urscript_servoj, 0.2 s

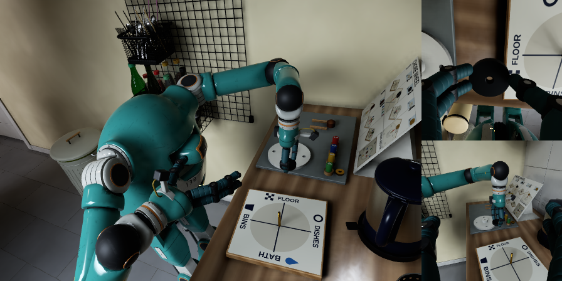R joints 31 56 32 122 130 -72 65, 343 -217 354, 22 97 -7, 98 -21 4, 126, tips 0 -75 146, 12 74 147, -12 74 147. L joints 97 49 -62 101 -82 100 -13, 442 90 138, -1 1 -100, 4 -100 -1, 43, tips 0 29 145, 12 -31 146, -12 -32 146. Torso joints 472. Base. Camera 616 -606 777, -43 68 -59, 89 44 -15
servoj([0.5408, 0.9853, 0.5541, 2.1345, 2.2620, -1.2626, 1.1414]) # right
rq_move(0) # right
set_thumb([0.000, -0.075, 0.146]) # right
set_index([0.012, 0.074, 0.147]) # right
set_middle([-0.012, 0.074, 0.147]) # right
servoj([1.7014, 0.8551, -1.0856, 1.7625, -1.4292, 1.7535, -0.2343]) # left
rq_move(168) # left
set_thumb([0.000, 0.029, 0.145]) # left
set_index([0.012, -0.031, 0.146]) # left
set_middle([-0.012, -0.032, 0.146]) # left
set_torso([0.472])
set_base([0.000, 0.000, 0.0000])

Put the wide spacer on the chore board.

servoj([0.5398, 0.9844, 0.5550, 2.1348, 2.2622, -1.2627, 1.1415]) # right
servoj([1.7507, 0.7110, -1.1087, 1.6567, -1.4495, 1.7494, -0.1768]) # left
rq_move(198) # left
set_thumb([0.000, 0.014, 0.141]) # left
set_index([0.012, -0.019, 0.143]) # left
set_middle([-0.012, -0.019, 0.144]) # left
